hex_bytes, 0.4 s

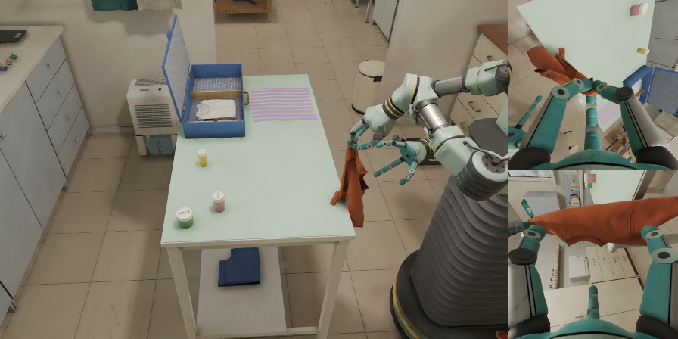R 441 905 1039, -88 18 -44, 36 85 -38, 142, tips 0 -82 146, 71 41 146, -71 41 147. L 295 751 976, -51 84 16, -85 -47 -25, 2, tips 0 6 147, 8 -6 148, -8 -9 149. Base. Camera 1855, 0 66 75, 100 1 0

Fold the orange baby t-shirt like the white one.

8008008008008008000008008008008008008008008008007E88267C5800800800AA1800800800800800800800800800800800800
